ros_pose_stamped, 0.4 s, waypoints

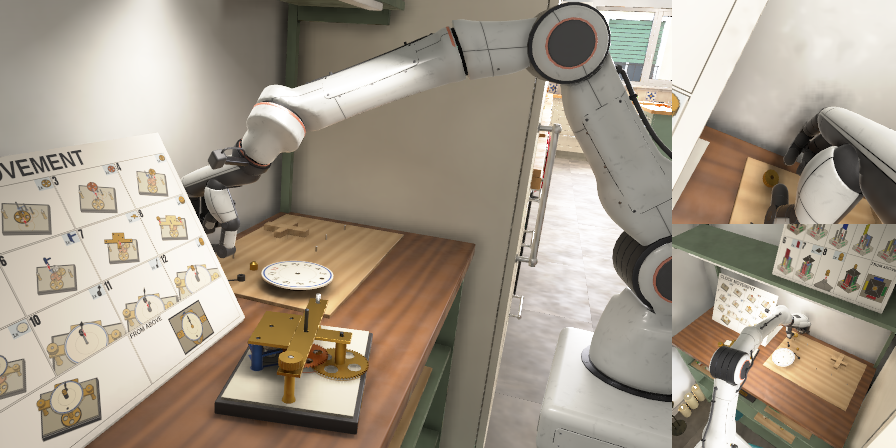R 785 191 43, 6 0 -100, 99 -15 6, 17, tips 24 39 155, 24 94 156, 9 62 105, -14 57 94, -31 56 84. Camera 182 930 390, 41 -87 -29, -89 -44 7
pose: {position: {x: 0.7846, y: 0.1914, z: 0.0429}, orientation: {x: 0.758, y: 0.651, z: 0.022, w: 0.019}}
gripper: {position: 0.0169}
thumb: {thumb_x: 0.0241, thumb_y: 0.0394, thumb_z: 0.1547}
index: {index_x: 0.0244, index_y: 0.0937, index_z: 0.1563}
middle: {middle_x: 0.0090, middle_y: 0.0615, middle_z: 0.1052}
ring: {ring_x: -0.0139, ring_y: 0.0573, ring_z: 0.0936}
little: {little_x: -0.0306, little_y: 0.0555, little_z: 0.0843}

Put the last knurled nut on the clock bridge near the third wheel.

pose: {position: {x: 0.7862, y: 0.1938, z: 0.0401}, orientation: {x: 0.757, y: 0.652, z: 0.026, w: 0.025}}
gripper: {position: 0.0165}
thumb: {thumb_x: 0.0242, thumb_y: 0.0393, thumb_z: 0.1547}
index: {index_x: 0.0246, index_y: 0.0937, index_z: 0.1562}
middle: {middle_x: 0.0090, middle_y: 0.0616, middle_z: 0.1053}
ring: {ring_x: -0.0140, ring_y: 0.0575, ring_z: 0.0930}
little: {little_x: -0.0305, little_y: 0.0559, little_z: 0.0839}
